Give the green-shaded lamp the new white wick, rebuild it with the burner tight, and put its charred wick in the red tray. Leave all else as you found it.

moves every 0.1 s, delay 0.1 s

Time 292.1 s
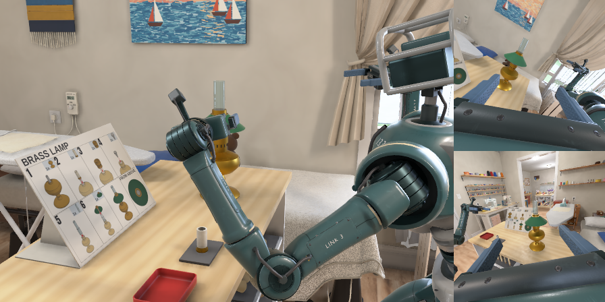C516 R603542624402507482481485597110e661614632 L488556506518508598595472485110e519614440

hold
R500498500 L500498500
R500494500e500494500 L500494500e500494500
R500488500e500488500 L500488500e500487500
R500481500e500481500 L500481500e500481500
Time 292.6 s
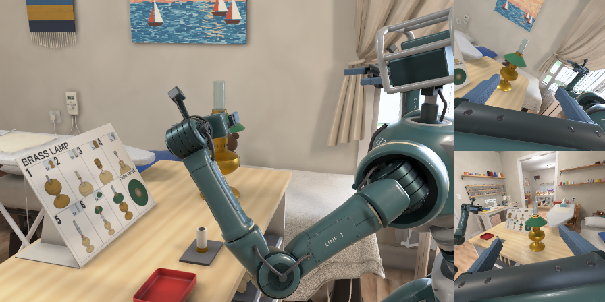C516 R603540624402507482481485597110e661613633 L488555506518508598595472485110e519613440

R500476500e501476501 L500476500e499477500
R500473500e502473502 L500473500e498475500
R500475500e502475501 L500475500e499476500
R500478500e500478500 L500479500e500478500
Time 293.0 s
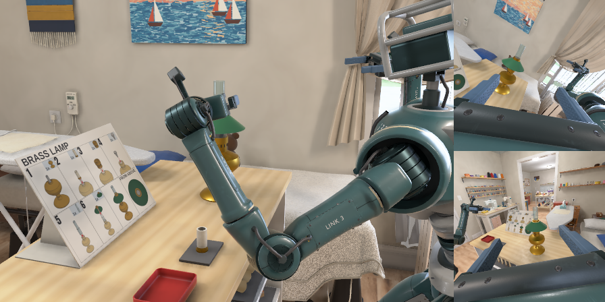C516 R603529624402507482481485597110e662601633 L488543506518508598595472485110e518601440

R500479500e499479499 L500479500e501479500
R500478500e500478500 L500477500e500478500
R500478500e500478500 L500478500e500478500
R500479500e500479500 L500479500e500479500
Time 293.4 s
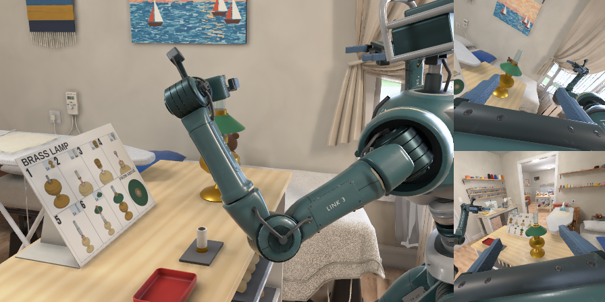C516 R603521624402507482481485597110e661594633 L488535506518508598595472485110e518594440

R500479500e500479500 L500479500e500479500
R500479500e500479500 L500479500e500479500
R500479500e499479500 L500480500e500480500
R500481500e499481499 L500481500e501481500
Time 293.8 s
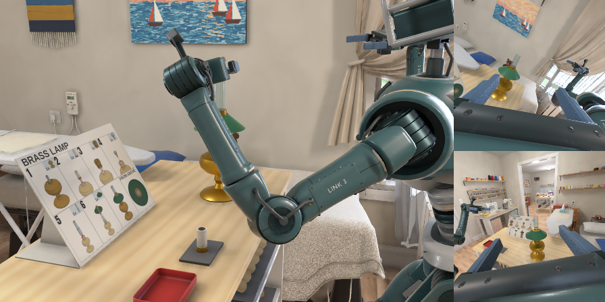C516 R603512624402507482481485597110e662585633 L488527506518508598595472485110e518585440

R500480500e499480499 L500479500e501479500
R500478500e500478500 L500478500e500478500
R500478500e500478500 L500478500e500478500
R500483500e498484498 L500484500e502482499
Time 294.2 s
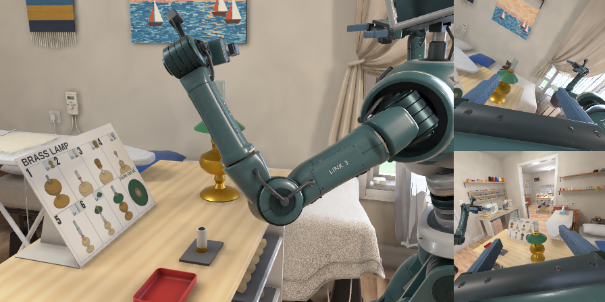C516 R603503624402507482481485597110e661576633 L488518506518508598595472485110e519576440

R500490500e497490498 L500490500e503488499
hold
hold
hold
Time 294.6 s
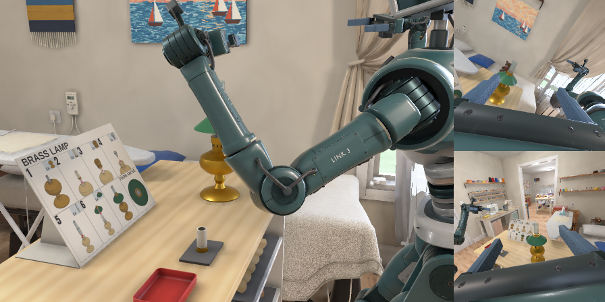C516 R603500624402507482481485597110e660572632 L488514506518508598595472485110e519571440

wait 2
R500499500
B501497502
B504492504
B506486507
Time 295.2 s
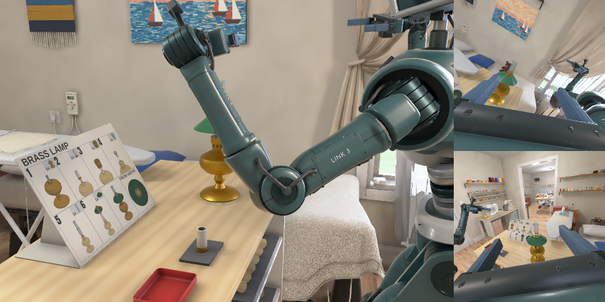C516 R602500624402507482481485597110e661572633 L488514506518507598595472485110e519571440

B508481510
B510477513
B512474515
B514470517
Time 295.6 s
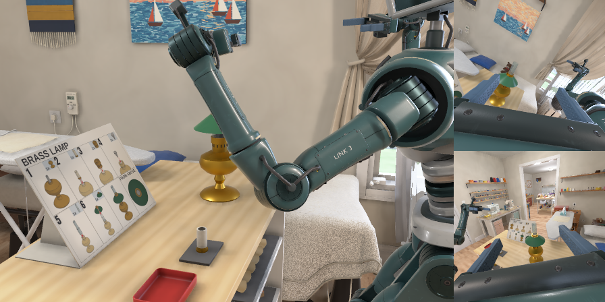C516 R600500633403507479478485596110e657572645 L489514511514507599595472488110e523571447

B515467518
B516464520
B517463521
B517462521
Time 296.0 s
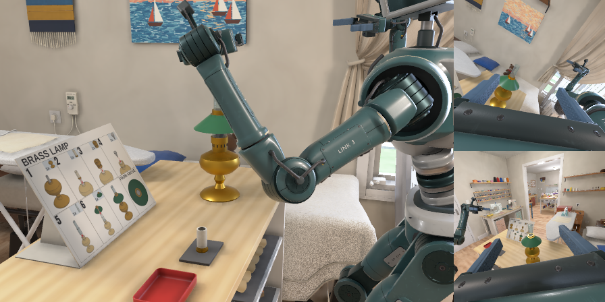C516 R595500645404507474473485595110e652572658 L491514518510508599596472493110e527571454

B518461521
B517461521
B517463521
B516465520
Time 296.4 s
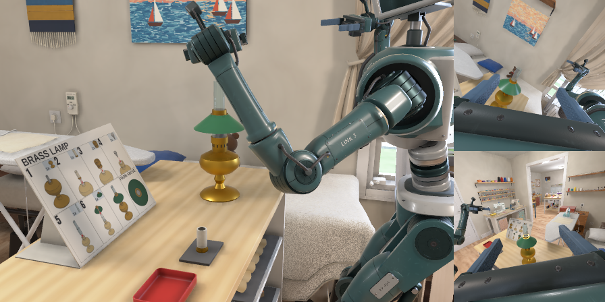C516 R587500662406507468467485593110e643572681 L492514528503508600596472499110e533571469

B515468518
B513470516
B511474514
B510478512
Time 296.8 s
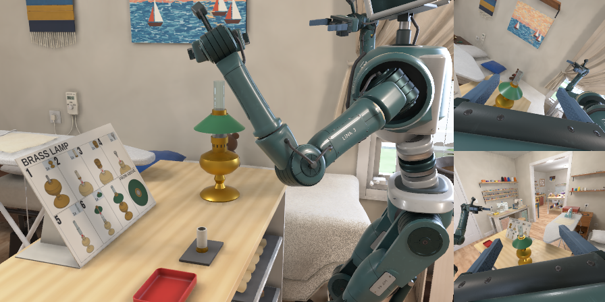C516 R581500675407507463462485591110e636572696 L492514536498508600596472504110e536571478

B508483510
B505488507
B503493504
hold
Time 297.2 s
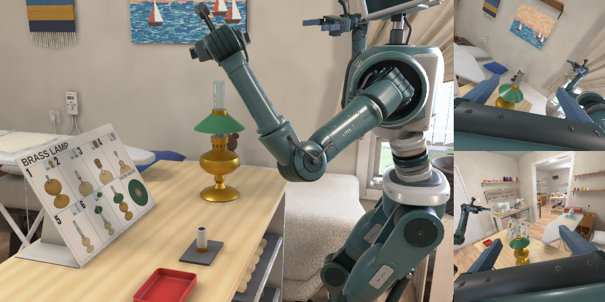C516 R577500681408507460460485590110e632572702 L492514540495508600596472507110e538571482

hold
hold
hold
hold
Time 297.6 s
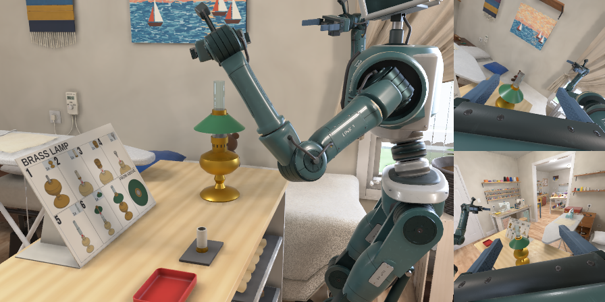C516 R577500680408507460460485590110e632572702 L492514540495508600596472507110e538571482

hold
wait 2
R499500500
R497500500499499499500
R494501499498498499500e495501500
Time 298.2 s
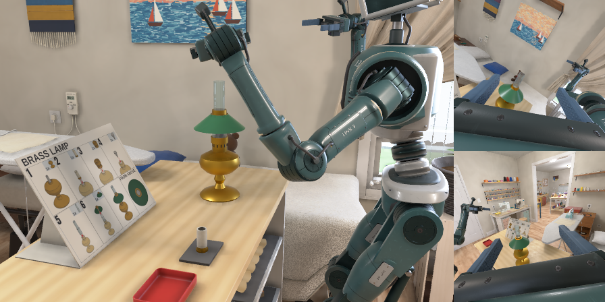C516 R577500681409507460460485590110e632572702 L492514540495508600596472507110e538571482

R492501499496498499500e491502499
R489501498495497498500e488502499
R486502498495496497500e487500500
R483502496494495496500e486500500
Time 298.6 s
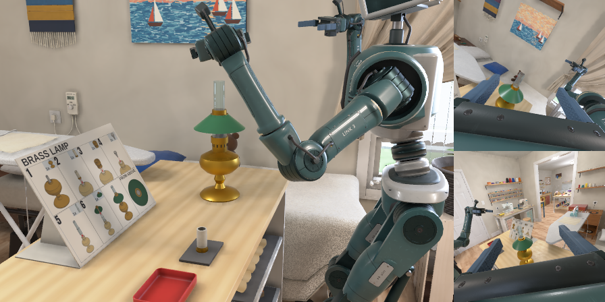C516 R573500680410507456456491589110e629572702 L492514540495508600596472507110e538571482

R480502494494494496500e484500500
R477502492493494495500e481499499
R475502490493494494500e478498499
R473502487494493494500e477497498
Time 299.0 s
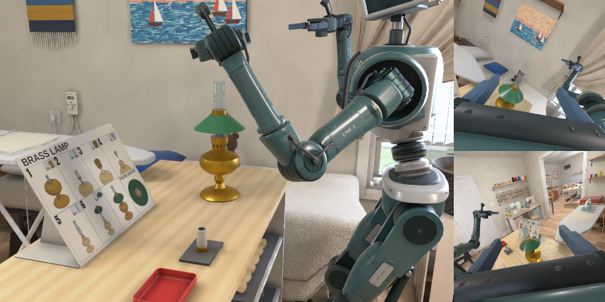C516 R563501677415509447448505585110e620571702 L492514540495508600596472507110e538571482

R471502483494492493500e475495498
R468502479494492492500e473493497
R467502475495492491500e472491497
R467502471497491491500e471489496
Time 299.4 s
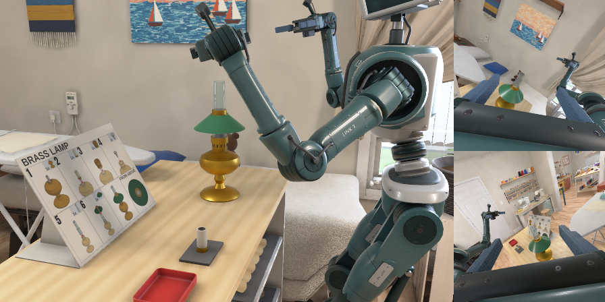C516 R550502669424513437439518577110e609568701 L492514540495508600596472507110e538571482

R467503467498492490500e472487496
R467503463499492489500e470484495
R468504461501493488500
R468506458502493488500
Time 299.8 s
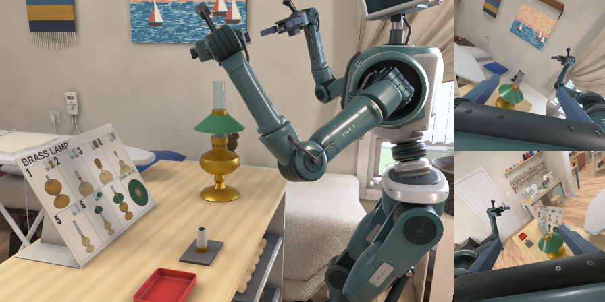C516 R538503656433522429435528570110e600564699 L492514540495508600596472507110e538571482

R471508456504494488500e473477492
R473510455506496488500e475473492
R475511456508498489500e476472491
R476514457509499489500e479471491
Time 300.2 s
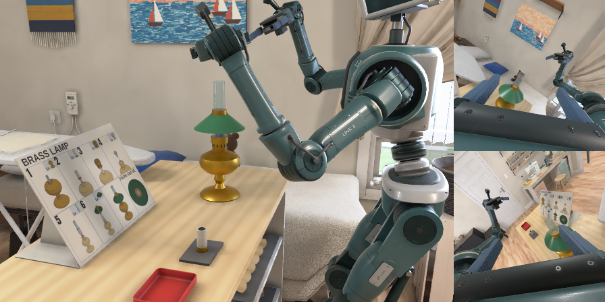C516 R524508636445540427436535568110e585551695 L492514540495508600596472507110e538571482

R479516460510500489500e482470491
R481517465511501490500e482470489
R482519468512502491500e483470488 Le499500500
R482520473513504492500e487469488
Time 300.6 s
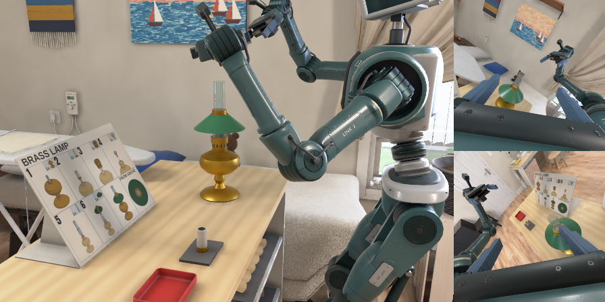C516 R516515621452559435442533574110e578539690 L492514540495508600596472507110e538572482

R484520478513505493500e490469489
R485520483513506494500e492471489
R486518488513507496500e494471489
R486518494513507497500e495475489
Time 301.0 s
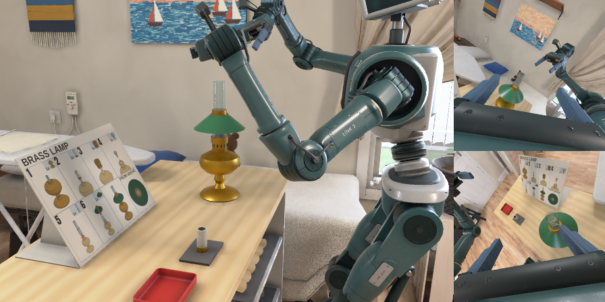C516 R509523613453574452451523584110e574526686 L492514540495508600596472507110e538571482

R488515497512507497500e497476490
R489513501511507498500e498477490
R489511503510507499500e499479491
R490509505509507499500e500482492
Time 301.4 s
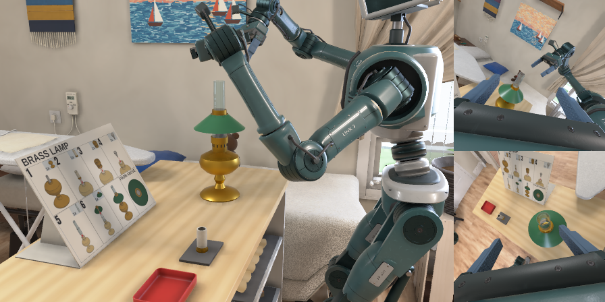C516 R505528613452581467459512590110e573519682 L492514540495508600596472507110e538571482

R492507505508506500500e500484492
R494506505507505500500e501488494
R495504505505504500500e501491496
R496502504503503500500e501493497
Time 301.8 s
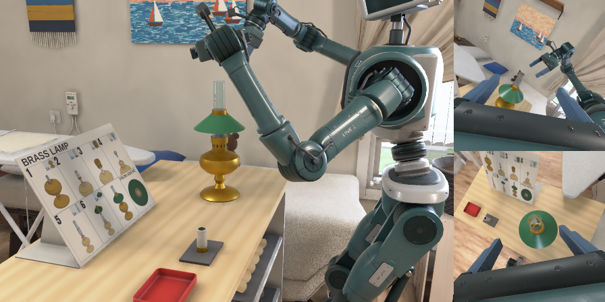C516 R501531615450584480467503594110e573512679 L492514540495508600596472507110e538571482

R498501503502501500500
R499501501
hold
hold
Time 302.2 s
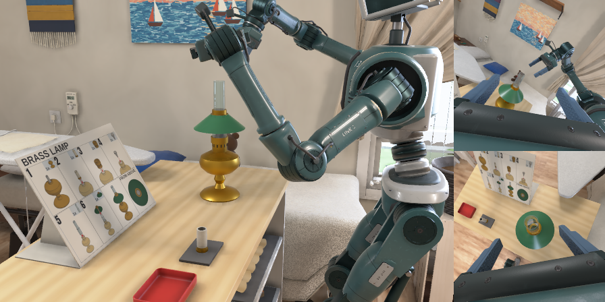C516 R501531616450585483468500595110e573510678 L492514540495508600596472507110e538571482

L500505502497499500497
L501511505494498500491
L502520509490496499500
L503527512486495498493
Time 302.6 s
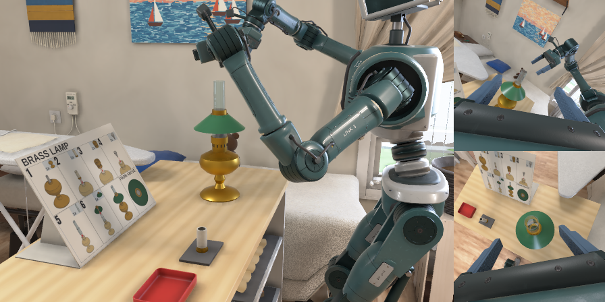C516 R501531616450585483468500595110e573510678 L493517541493513599596473510101e538571482

L503532513483494499500
L503534514482493499493
L503534513482493499500
L503534513481493498493
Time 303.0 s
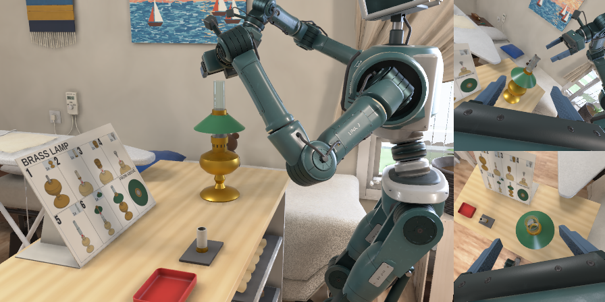C516 R501531616450585483468500595110e573511678 L494530547485536592593475525087e541571477

L504534513481493498500e500494497
L504533512482493499493e498494500
L504532512482494499500
L504532512482493498493
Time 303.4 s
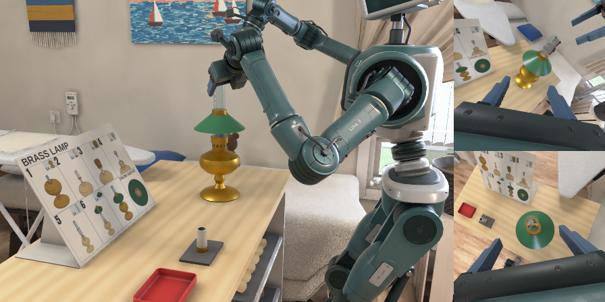C516 R501531616450585483468500595110e573510678 L496545552478560577590482540073e542569475

L504533512481493498500
L504532512481493499493
L504531511482494499500
L504528510484495499500
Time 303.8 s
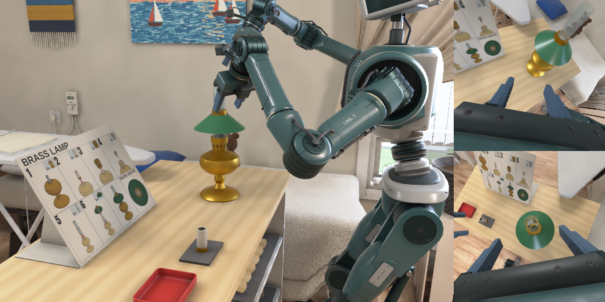C516 R501531616450585483468500595110e573510678 L497558557473578556585492552058e539566477

L503522507488496499500
L502514505492497499500
L501506502496498500500
L500502501498499500497
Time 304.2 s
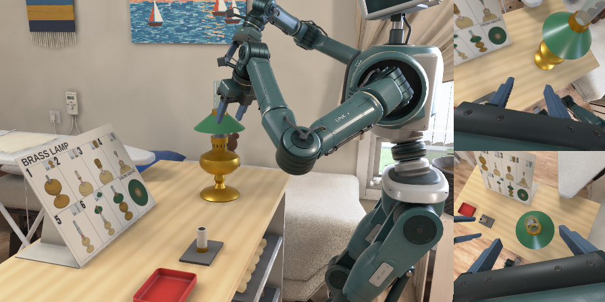C516 R501531616450585483468500595110e573510678 L498566560471586541582500557058e535565482

hold
hold
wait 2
R497505500
R494512501500501501493
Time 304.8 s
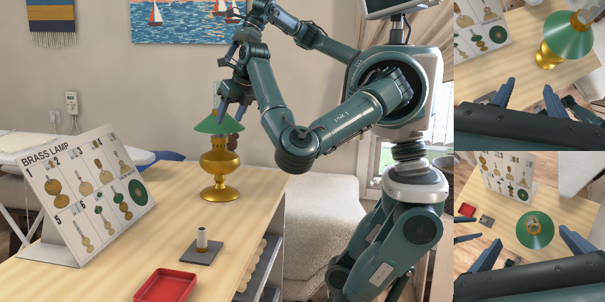C516 R500531616450585483468500595110e573511678 L498566560471587541582500558055e534565482

R490520500
R487524500500500500476
R484528497500500500500
R483528496500500500474
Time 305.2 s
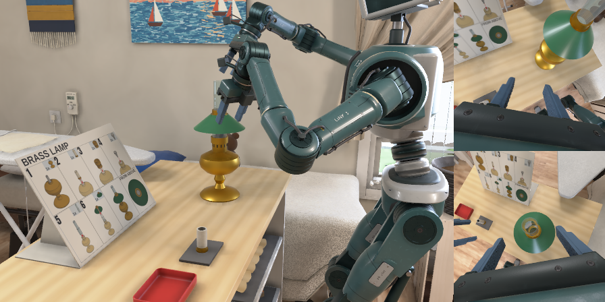C516 R497538616450585483469500595094e571514678 L498566560471587541582500558055e535565482

R484527494
R485526495500500500483
R488521496
R492515497
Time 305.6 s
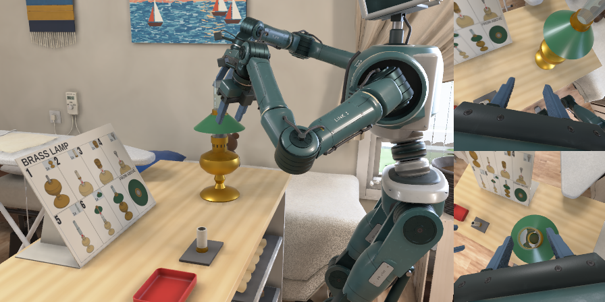C516 R490550614450585483469500595060e567519676 L498566560471587541582500558055e535565482

R496507499
hold
R500500500500500501500
R500500500500500501472
